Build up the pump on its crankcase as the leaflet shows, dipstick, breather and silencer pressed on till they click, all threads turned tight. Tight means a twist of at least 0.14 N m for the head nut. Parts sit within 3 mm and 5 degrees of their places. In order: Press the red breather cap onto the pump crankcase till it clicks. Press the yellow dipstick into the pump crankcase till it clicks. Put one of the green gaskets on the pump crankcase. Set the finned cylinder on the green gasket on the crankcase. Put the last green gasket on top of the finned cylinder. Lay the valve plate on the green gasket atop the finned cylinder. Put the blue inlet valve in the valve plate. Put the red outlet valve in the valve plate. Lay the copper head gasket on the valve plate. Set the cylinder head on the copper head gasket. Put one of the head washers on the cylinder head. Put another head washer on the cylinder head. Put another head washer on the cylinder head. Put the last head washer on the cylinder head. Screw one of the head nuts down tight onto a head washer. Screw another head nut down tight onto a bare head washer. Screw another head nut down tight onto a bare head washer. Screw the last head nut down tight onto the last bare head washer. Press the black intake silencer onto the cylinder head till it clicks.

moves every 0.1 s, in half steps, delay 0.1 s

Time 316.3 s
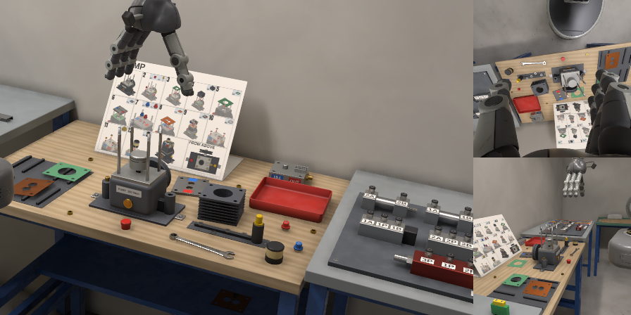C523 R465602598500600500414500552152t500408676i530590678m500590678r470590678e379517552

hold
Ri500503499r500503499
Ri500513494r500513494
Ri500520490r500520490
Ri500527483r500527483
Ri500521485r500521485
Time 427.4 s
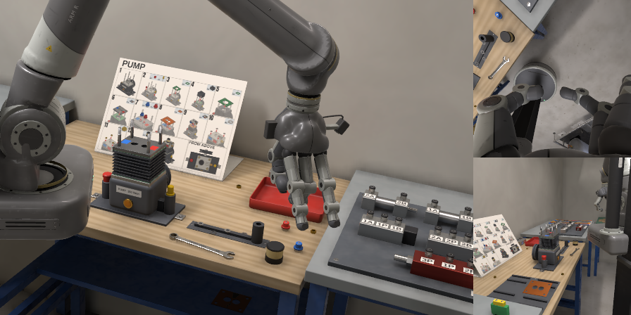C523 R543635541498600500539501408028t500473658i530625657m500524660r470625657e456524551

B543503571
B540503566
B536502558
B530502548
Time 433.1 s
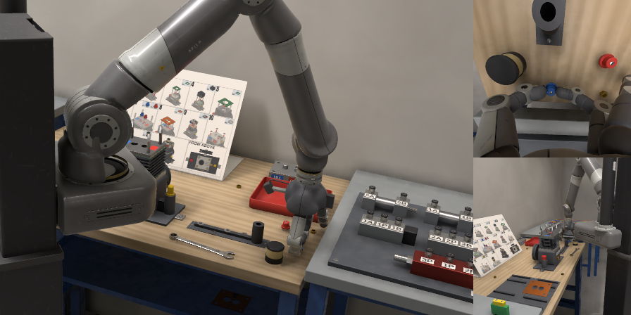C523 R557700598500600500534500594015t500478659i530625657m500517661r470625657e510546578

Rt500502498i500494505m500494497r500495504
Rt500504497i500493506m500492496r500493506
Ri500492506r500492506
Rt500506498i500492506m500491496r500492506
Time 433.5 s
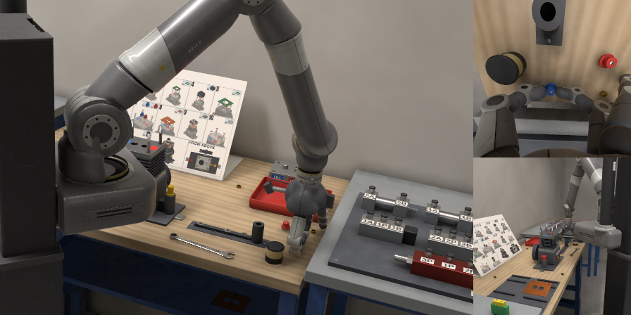C523 R557700598500600500534500594015t500478658i530619662m500516660r470619662e510546578

Ri500492506r500492506
Ri500492505r500492505
Ri500492505r500492505
Rt500505497i500492505r500492505
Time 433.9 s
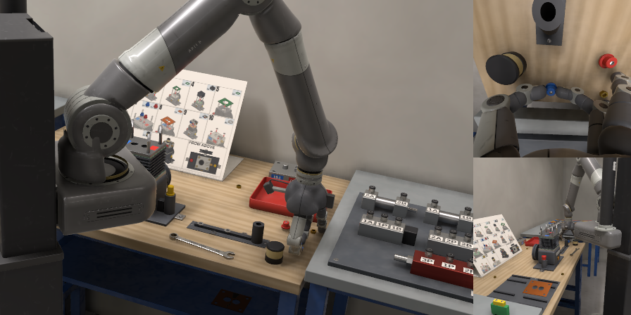C523 R557700598500600500534500594015t500478659i530609669m500516661r470609669e510546578

R500496500i500492505m500491495r500492505
R500490500i500492505r500492505
R498470500
R494450503
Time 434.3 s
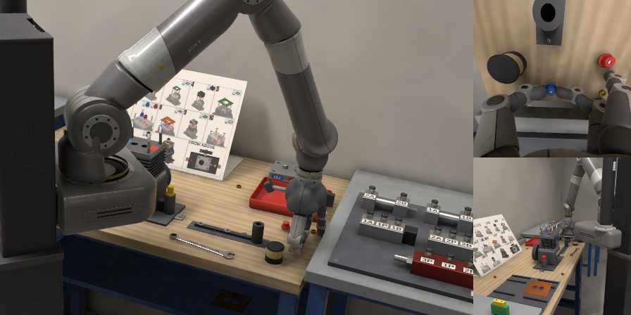C523 R557698598500600500534500594015t500478659i530600674m500516661r470600674e508544577

R477432508
R457424516
R432428528
R413438536
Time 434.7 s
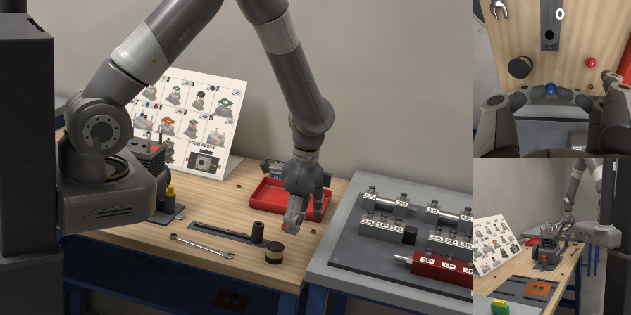C523 R551683601501600500534500594015t500478659i530598675m500516661r470598675e494533575

R403444541
R399446541
R397448542
R397448542
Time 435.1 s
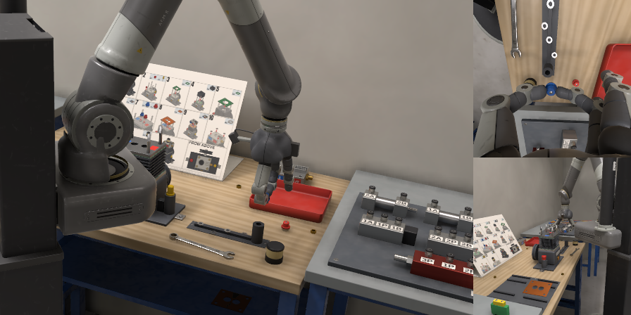C523 R529670609501600500534500594015t500478659i530598675m500516661r470598675e474524574

R397448542
R398448544
R398446544
R397446542
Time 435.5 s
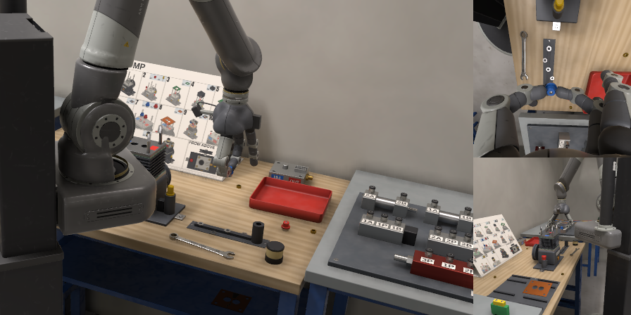C523 R506659618501600500534500594015t500478659i530598675m500516661r470598675e455519568

R397448542
R398448544
R398448546
R398450546
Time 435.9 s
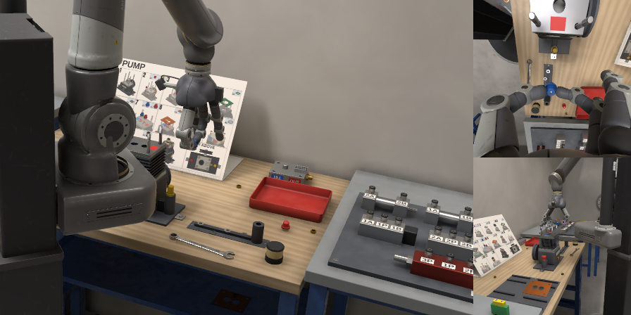C523 R484647627501600499534500594015t500478659i530598675m500516661r470598675e441517559

R396462546
R396478544
R407502541
R425528533
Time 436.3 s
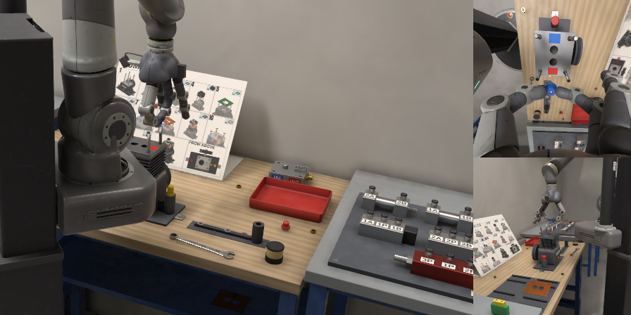C523 R461640636501600499534500594015t500478659i530598675m500516661r470598675e438517557

R452548523
R475556512
R490546505
R496530502
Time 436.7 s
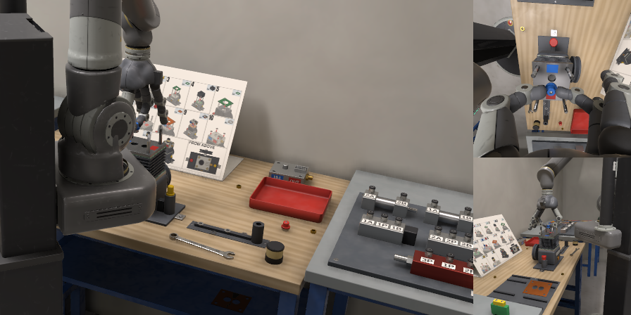C523 R452650640501600499534501594015t500478659i530598675m500516661r470598675e444518566

R498514500
hold
R500500500
hold
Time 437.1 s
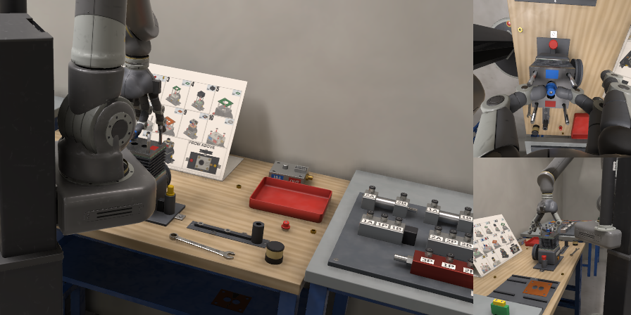C523 R452653640500600499534500594015t500478659i530598675m500516661r470598675e445518567

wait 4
R502504500
R504510500
R504514500
R502516500502500502500
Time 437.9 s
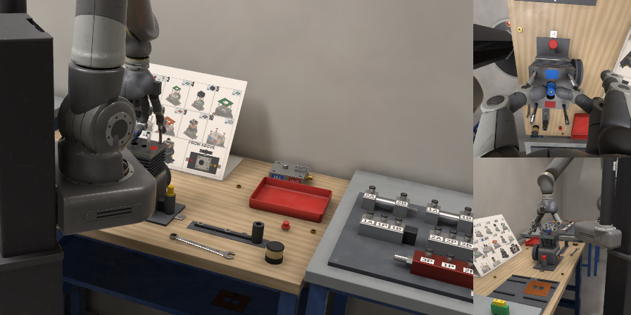C523 R452655640500600500534500594015t500478659i530598675m500516661r470598675e446518569

R500514500
R500510500
R500506500
hold
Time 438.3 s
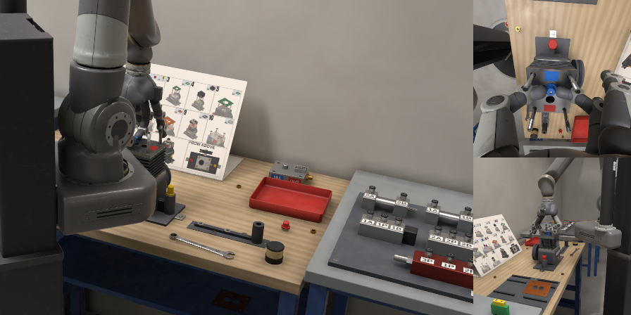C523 R452657640499600500534500594015t500478659i530598675m500516660r470598675e447518570

hold
Rt500504498m500493496r500500499
Rt500501500m500498499r500500499
Rt500499500m500501500r500501500
Rt500498500m500502500r500501500
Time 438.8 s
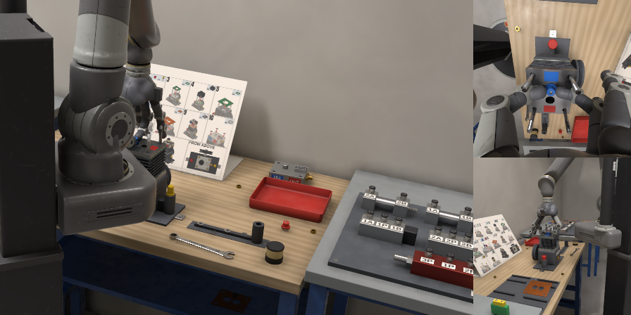C523 R452658640499600500534500594015t500478659i530598675m500516660r470598675e447518570

Rt500496500m500504500
Rt500495500i500502499m500506500r500501500
Rt500498500i500514492r500513492
Ri500519487r500519488
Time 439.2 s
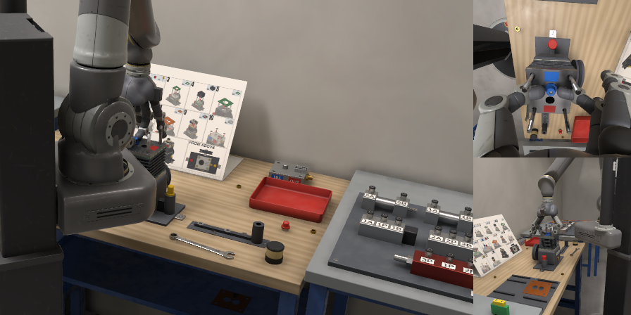C523 R452658640499600500534500594023t500474659i530600675m500521660r470601674e447518570

Rt500501499i500517488r500516489
Ri500512491r500512491
Ri500509493r500508493
Rr500506495
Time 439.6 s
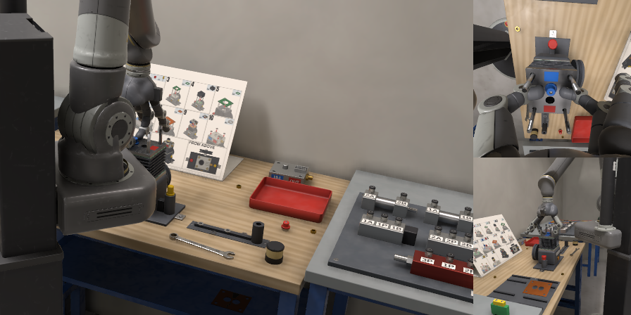C523 R452658640499600500534500594025t500475658i530621660m500523660r470620661e447518570

Ri500502498
R500498500t500498500m500502499r500504496
R500484498i500501499r500502498
R502464498t500499500i500503497r500502498
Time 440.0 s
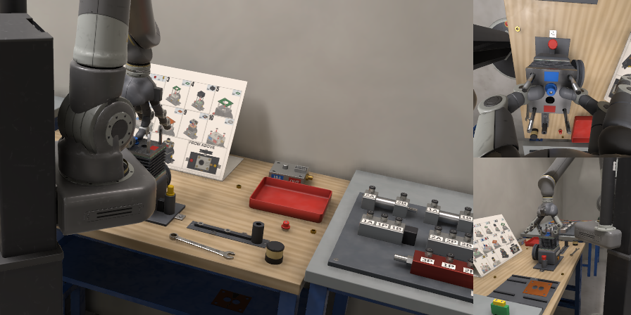C523 R452657640499600500534500594026t500474658i530622660m500523660r470623659e447518569

R510440497500496500500m500501500r500504496
R522424496500490500500r500504496
R549432491498478500500
R579454487498464500500
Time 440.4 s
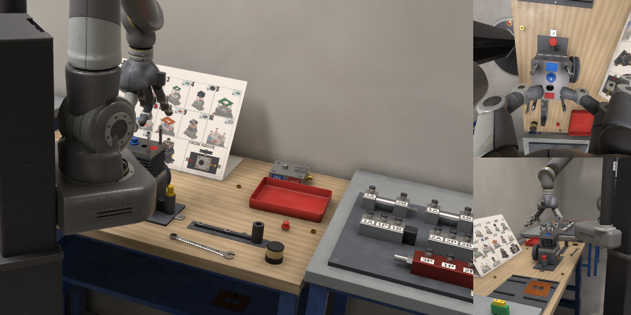C523 R456643639500600501528499596028t500473658i530622659m500525660r470622659e439517559

R603490484498454500500i500504496
R615518481500450498500
R615542479500450498500
R610556478500450498500
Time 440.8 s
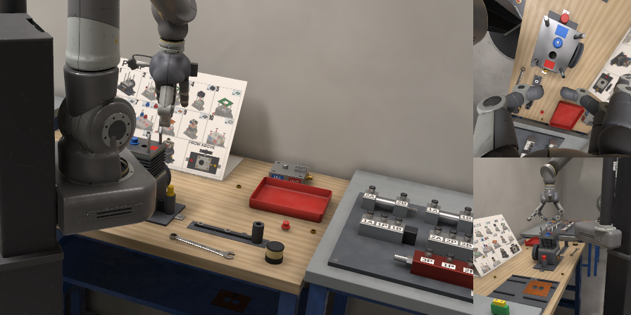C523 R478643636499600501494499600028t500473658i530622659m500525660r470622659e446517563

R610564478500450498500
R611566480500450498500
R611566480500450498500
R609566480500450498500
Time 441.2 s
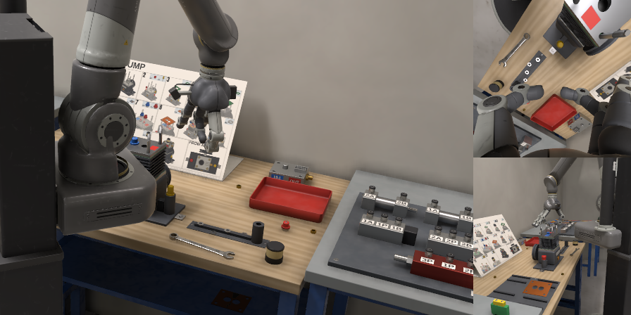C523 R502657631499600500457499590028t500473658i530622659m500525660r470622659e463521574

R609566480500450498500
R609566480502450498500
R611566482502450496500
R609566482502450496500
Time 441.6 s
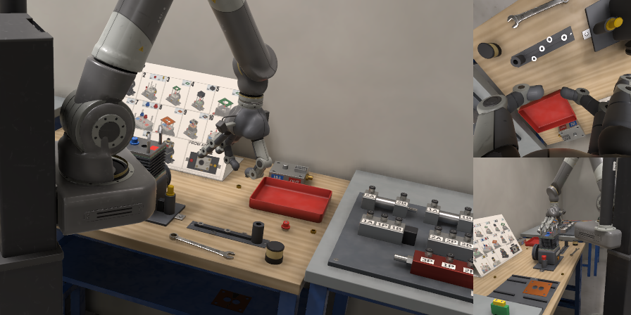C523 R526671627499600500426499567028t500473658i530622659m500525660r470622659e484529581

R601562483500454498500
R591554484500458498500
R565540490502470498500
R540524494502482498500
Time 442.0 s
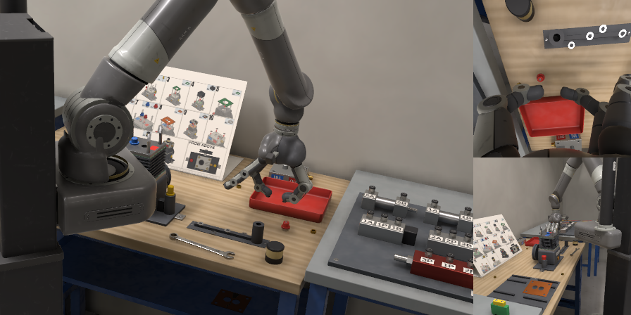C523 R547684623499600499408499539028t500473658i530622659m500525660r470622659e502540581

R518510498
R506504501500498498500
R500500502
hold
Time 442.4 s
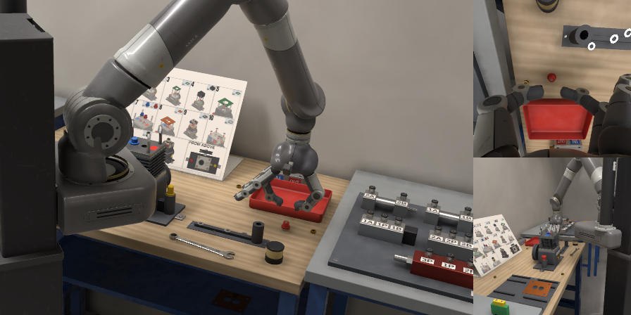C523 R551686623500600499406500534028t500473658i530622659m500525660r470622659e503541581

hold
hold
hold
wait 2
R500508500
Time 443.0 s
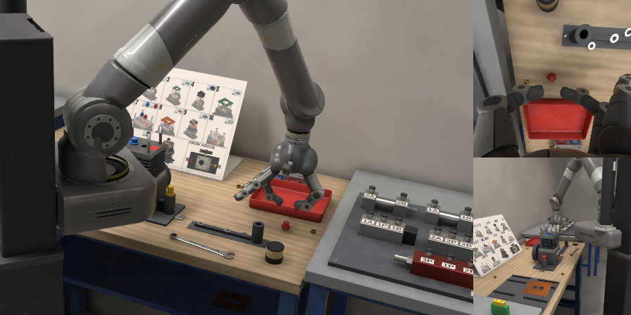C523 R551686623500600499406500534028t500473658i530622659m500525660r470622659e503541581

R500520500
R500536500
R500548498502500500500
R500548498
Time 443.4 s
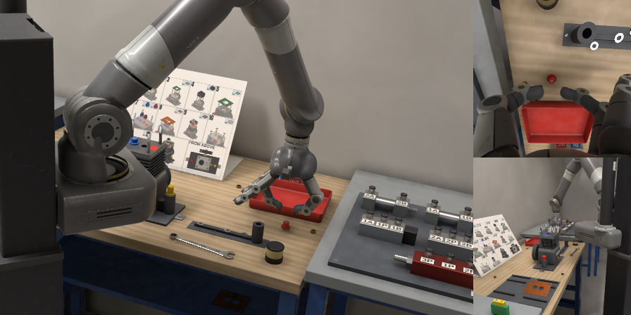C523 R551692623500600500406500534028t500473658i530622659m500525660r470622659e507545583

R500540498
R500526500
R500514502
hold
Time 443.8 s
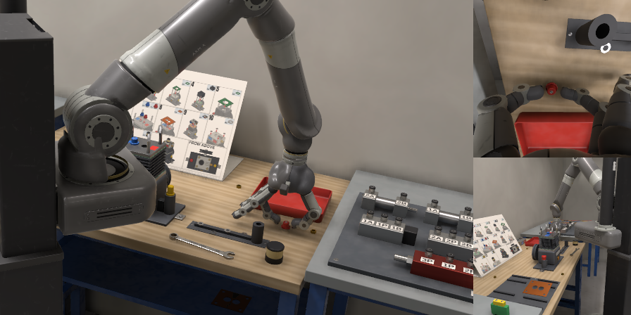C523 R551699623500600500406500534028t500473658i530622659m500525660r470622659e510549584

hold
hold
Rt500505500i500503498m500496500r500503497
hold
Rm500496500
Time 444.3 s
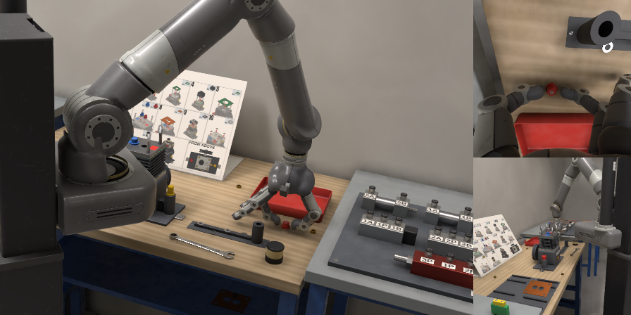C523 R551700623500600500406500534024t500475658i530623658m500523660r470622660e510549584

Rt500503500m500496500r500503497
Rt500503500m500496500
Rt500503500m500496500
Rt500503500m500496500
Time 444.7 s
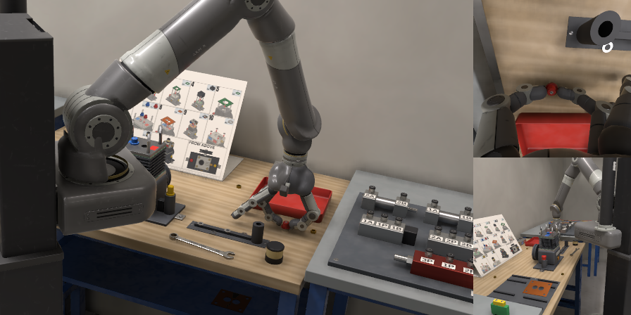C523 R551700623500600500406500534016t500479658i530625657m500518660r470621661e510549584

Rt500499499m500499499
Rt500501498i500497503m500496498r500502498
Rt500503497i500493506m500493496r500498502
Rt500504498i500493506r500494505
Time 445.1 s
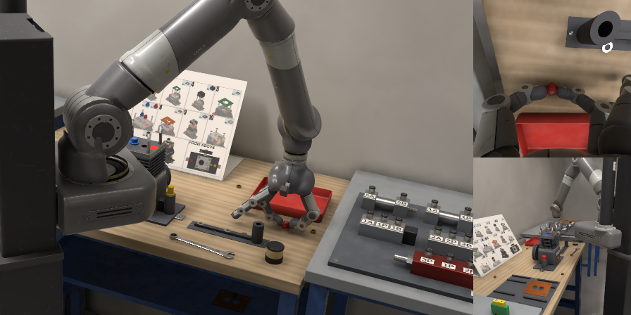C523 R551700623500600500406500534015t500479658i530623658m500517660r470620661e510549584

Rt500505498i500492506m500492497r500493505
Ri500492506r500492506
Ri500492506
Ri500492505r500494504
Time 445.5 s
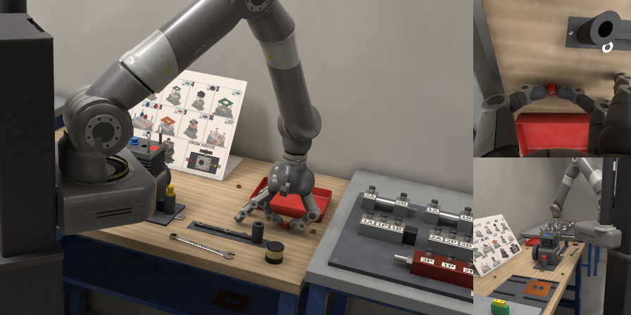C523 R551699623500600500406500534015t500479658i530613666m500517660r470612668e510549584

R500498498i500492505r500497502
R500494498i500492505r500498501
R496478500i500492505m500492496r500498501
R490456503500504500500r500497502
